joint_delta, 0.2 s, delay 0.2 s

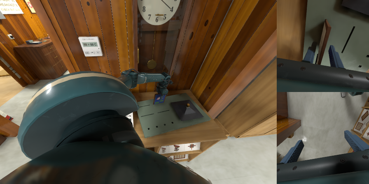R joints 94 5 76 113 81 101 61, 229 -542 1137, 0 0 -100, 0 100 0, 110. L joints 58 48 -70 51 -106 74 -15, 531 468 850, 1 4 -100, -29 -96 -4, 34. Torso joints 481. Base. Head 59 41. Camera 73 72 1416, 39 64 -66, 86 -52 0

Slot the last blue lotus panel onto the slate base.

L501496500491500498495488 B500500500 E499500
